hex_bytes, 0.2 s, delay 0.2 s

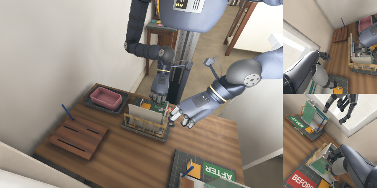R 96 492 409, -2 100 -4, -24 -4 -97, 6, tips 15 34 124, 22 56 125, 3 54 125, -12 53 122, -27 53 109. L 149 398 244, 0 100 0, 97 0 25, 75, tips 15 -2 124, 24 -92 125, 7 -91 126, -10 -41 66, -21 -39 59. Base. Camera 1487, 0 73 68, 100 1 0

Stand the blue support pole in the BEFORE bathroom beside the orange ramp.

6FD85670C820803851AE680080080080080080080680C8007FF81880080A8277FC800800800800800800388800800800800800800800800800800800800800800800800800800
